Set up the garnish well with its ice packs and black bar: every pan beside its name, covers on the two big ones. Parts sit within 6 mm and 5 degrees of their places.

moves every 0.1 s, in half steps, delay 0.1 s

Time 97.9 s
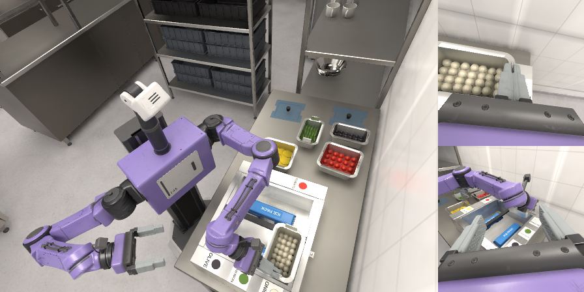C550 R433672308597516520523482404094e309699324 L512715294574556462454500411003e515684387

L500552504
L498548502
L498546502
L500542502
L500536502
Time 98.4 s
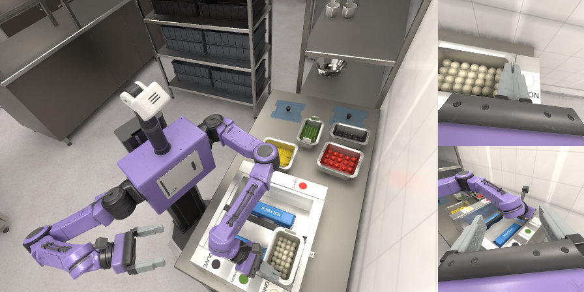C550 R433672308597516520523482404094e309699324 L512725294574556462454501411003e515690387

L500530502
L500528502
L498522500
L498518500
hold
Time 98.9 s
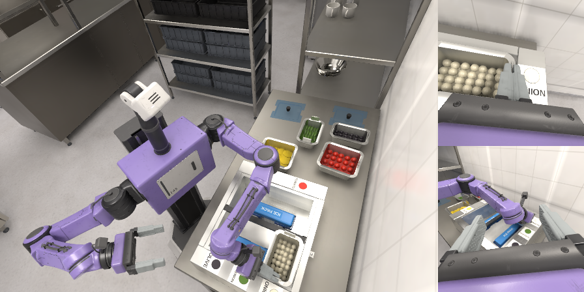C550 R433672308597516520523482404094e309699324 L512731294574556462454501411003e515693386

L500506502
L500500502
hold
hold
L500502500500500500529
hold
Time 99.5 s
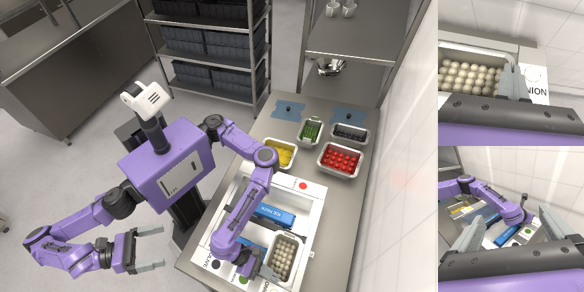C550 R433672308597516520523482404094e309699324 L512732294574556462454501411020e515693386

hold
hold
L502482502
L502452504
L516426518500494500500
L539416541500486500500
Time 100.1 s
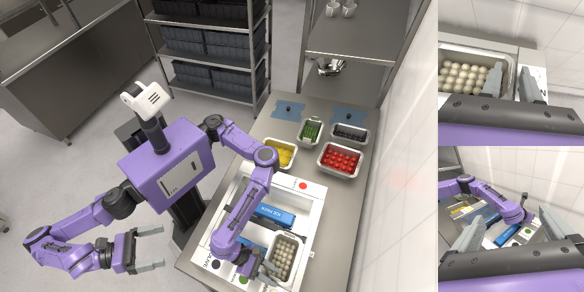C550 R433672308597516520523482404094e309699324 L513728294574556462454501411032e516690387

L565428567500476500500
L588454588500468500500
L602480602500462502500
L608498610500458502500e547484569
L608504612500458502500e545490571
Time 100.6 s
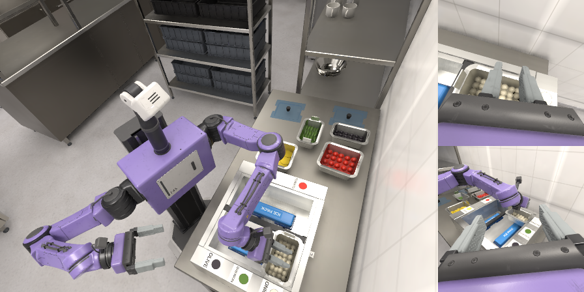C550 R433672308597516520523482404094e309699324 L527717309579556476471500404032e524681398

L608510612500458500500
L608512612500458500500
L606516612502458500500
L606518612502458500500
L604518612500458502500
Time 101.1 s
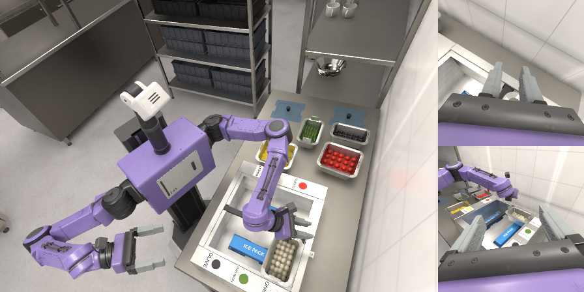C550 R433672308597516520523482404094e309699324 L549719332582557500500500400032e531680413

L604518612500458500500
L604516612500458500500
L604518610500458500500
L602516610500460500500
L602518610500460500500
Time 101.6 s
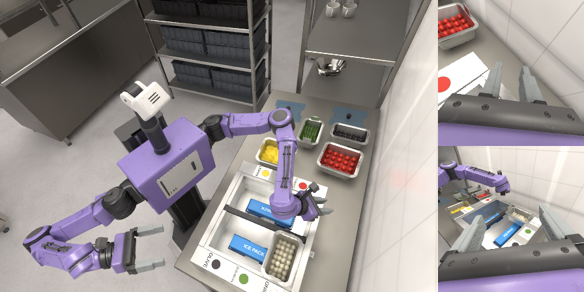C550 R433672308597516520523482404094e309699324 L568722353579557521526500403032e535681424

L600518610500460500500e511520552
L600518610500460500500e509522546
L600520608500460502500e507522540
L600520608500460502500e506524528
L600520608500460500500
